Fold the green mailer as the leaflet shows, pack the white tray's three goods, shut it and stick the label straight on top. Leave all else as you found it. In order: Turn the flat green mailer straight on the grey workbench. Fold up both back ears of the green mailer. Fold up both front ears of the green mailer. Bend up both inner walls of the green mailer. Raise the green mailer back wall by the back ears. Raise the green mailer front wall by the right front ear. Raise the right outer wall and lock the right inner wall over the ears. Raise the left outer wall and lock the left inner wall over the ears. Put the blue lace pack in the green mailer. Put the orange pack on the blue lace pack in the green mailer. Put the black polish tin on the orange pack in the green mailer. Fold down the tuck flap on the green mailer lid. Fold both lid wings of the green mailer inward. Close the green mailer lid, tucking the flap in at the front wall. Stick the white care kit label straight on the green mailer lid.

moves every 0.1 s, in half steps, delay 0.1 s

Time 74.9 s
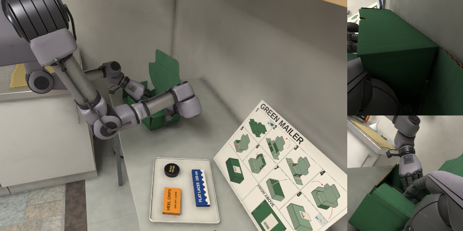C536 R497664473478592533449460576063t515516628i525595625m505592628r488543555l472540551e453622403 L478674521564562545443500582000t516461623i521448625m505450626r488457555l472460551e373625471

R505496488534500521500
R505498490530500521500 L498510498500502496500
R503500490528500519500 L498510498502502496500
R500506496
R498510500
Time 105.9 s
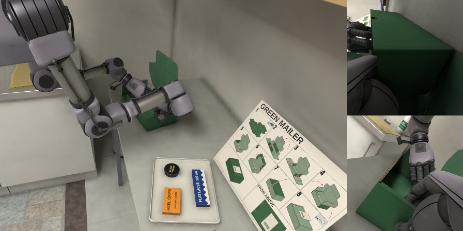C536 R495669473490597521451477584013t515536625i522565625m505562624r488543558l473539553e443624409 L478673521563569537449500586027t515476624i522433625m505434626r489460567l473462558e376626475

Lt500497501i501488501m500490500
Li502483501m500485502
Li502483501m500483503
Li502483499m500483502
Li502483497m500482500
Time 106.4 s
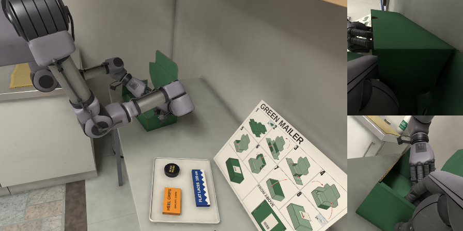C536 R495669473490597521451477584013t515536625i522565625m505562624r488543558l473539553e443624409 L478673521563569537449500586047t515473625i524410627m505412629r489460570l473462560e376626476

Li502483497m500482499
Li502483495m500482497
Li502484494m500482496
Li502486494m500483495
Li502486492m500483493
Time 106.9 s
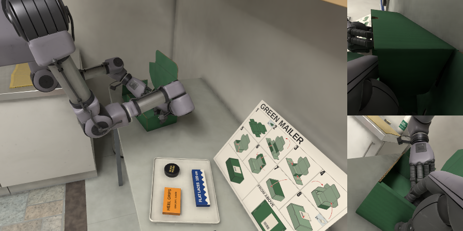C536 R495669473490597521451477584013t515536625i522565625m505562624r488543558l473539553e443624409 L478673521563569537449500586075t515473625i527382619m505383624r489460570l473462560e376626476

Li501489493m500483492
Li501491493m500485492
Li501491493m500490495
Lm500493496
Lm500494497
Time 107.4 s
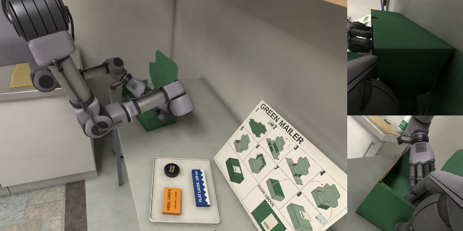C536 R495669473490597521451477584013t515536625i522565625m505562624r488543558l473539553e443624409 L478673521563569537449500586094t515473625i529366607m505361614r489460570l473462560e376626476

Li500499499
hold
L492492497495500510500
L483466492486500523500
L481442490479500530500
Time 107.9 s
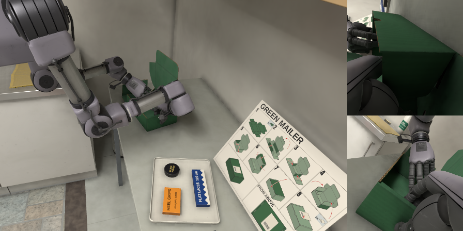C536 R495669473490597521451477584013t515536625i522565625m505562624r488543558l473539553e443624409 L476669520556577532450501586096t515473625i529365607m505357612r489460571l473462560e377626475

L477434490477502532500
L477434490477504532500
L477436492477502534500
L476440496477500534500
L473446506479498532500
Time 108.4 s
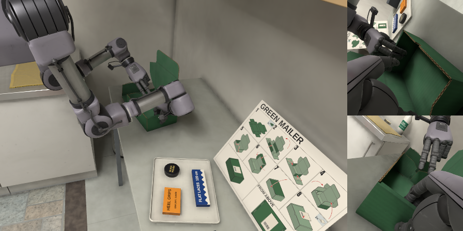C536 R495669473490597521451477584013t515536624i522565625m505562624r488543558l473539553e443624409 L470655517534593516450504587096t515473625i529365607m505357612r489460571l473462560e386625480

L465458529476496526500
L459478558468494515500
L453490580463494509500
L452494586461494505500
L457500580462494499500
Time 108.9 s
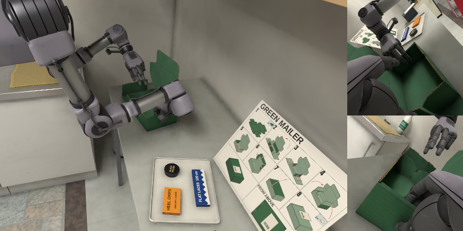C536 R495669473490597521451477584013t515536624i522565625m505562624r488543558l473539553e443624409 L459649530520597490446520582096t515473625i529365606m505357612r489460571l473462560e375623512

L459510573460496494500
L469526555463496489500
L479544536463496483500
L489560515466498479500
L493566505470500477500
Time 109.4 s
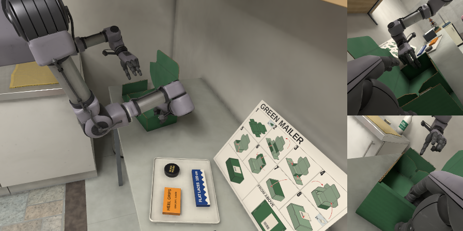C536 R495669473490597521451477584013t515535624i522565625m505562624r488543558l473539553e443624409 L453657542531586459448551568096t515473625i529365606m505357612r489460571l473462560e366615530

L496566502472500479500
L496566502474500480500
L498554500477500484500
L496530498487500491500
L496510498
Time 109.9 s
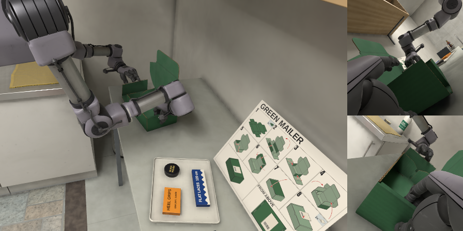C536 R495669473490597521451477584013t515536624i522565625m505562624r488543558l473539553e443624409 L454669541545569443458573555096t515473625i529365606m505357612r489460571l473462560e380613533

hold
hold
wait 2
L494502501
hold
L494502499
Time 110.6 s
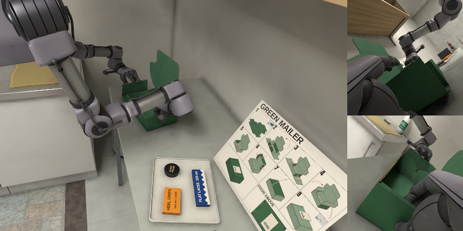C536 R495669473490597521451477584013t515536624i522565625m505562624r488543558l473539553e443624409 L453670541544569443458572555096t515473625i529365606m505357612r489460571l473462560e380613533

hold
hold
hold
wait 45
Rr500499501 L505514490
Rt501502499i500499500m500501501r500498503l500499502 L510524481
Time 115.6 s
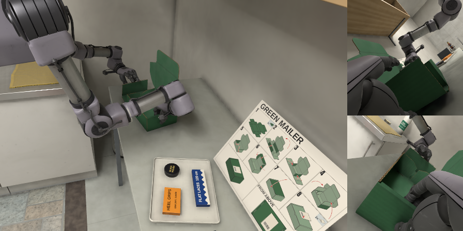C536 R495669473490597521451477584013t515535624i522565625m505562624r488543558l473539553e443624409 L453671541544569443458572555096t515473625i529365606m505357612r489460571l473462560e380613532

Rt500498500i500498501r500499504l500499505 L512520477
Rt500496500r500498507 L508510483
Rt500496500r500498507l500500504 L507500487
Rr500499507 L505492484t500502500
Rr500499508 L503484488500502500500
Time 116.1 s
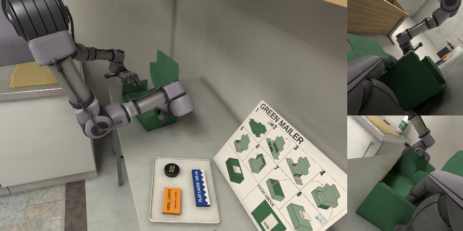C536 R495669473490597521451476584017t515531624i522563626m505563625r489540561l473538559e443624408 L456673536544569443458572555096t515473625i529365606m505357612r489460571l473462560e381615529

Rr500500508 L503476492t500500499
Rr500500509 L505470490500504500500
R492522499r500500507 L505468484500506500500
Rr500500508 L508468483500508500500t500499501
Rr500501508 L510470479500508500500t501496501
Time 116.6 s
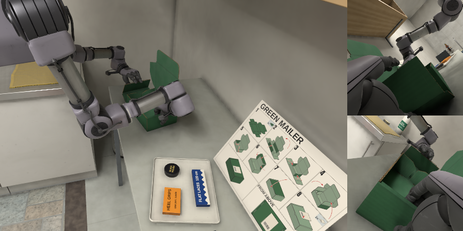C536 R495669472490597522451476584017t515531624i522563626m505563625r489538564l473538560e443624408 L458665531541570441461572558096t515476625i529365606m505357612r489460571l473462560e378616527

L514474473500510500500t501493501
L517482469500510500500
Rr500502508 L519488468500508500500t501495501
L519494468500504502500t500499500
Rr500503508 L517498465506502505500t500504500
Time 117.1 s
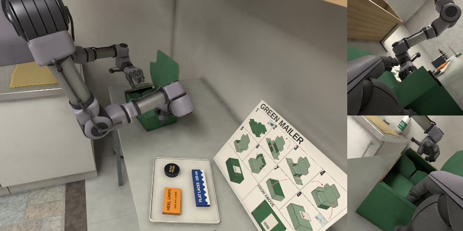C536 R495669472490597522451476584017t515531624i522563626m505563625r489538564l473538560e443624408 L463661524537570439464571560096t515472627i529365606m505357612r489460571l473462560e381618522

Rr500503508 L517500469511502507500t499507498
Rr500503509 L510502481510500505500t499507497
Rr500503509 Lt500504496
Rr500503508 Lt500498497
Lt501492499
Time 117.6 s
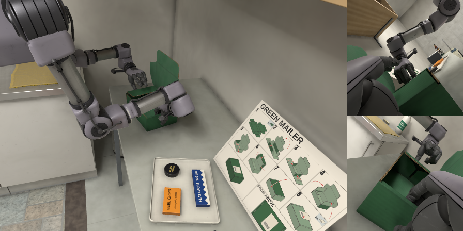C536 R495669472490597522452476584017t515531624i522563626m505563625r489540566l473538560e443624408 L465661520534574443462567564096t514480623i529365606m505357612r489460571l473462560e381620518

Lt502485501
Lt502485501
Lt502485500
Lt502485499
Lt502490500i499506505m500507504r500504495l500502495
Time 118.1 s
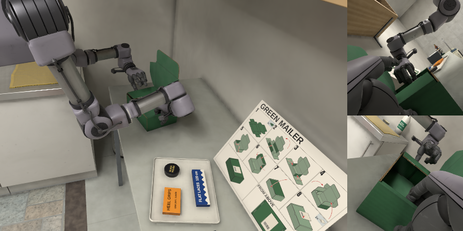C536 R495669472490597522452476584017t515531624i522563626m505563625r489540566l473538560e443624408 L465661520534575443462567564094t516470625i529365606m505357612r489460571l473462560e381620518

Rr500502507 Lt501497500i499507506m500516510r500501491
Lt500504501i498514510m500516510r500501491
Lt499509499i498515509m500517508r500500492
L498500498t498512498i498515508m500517507
Lt498511497i498516507m500518506
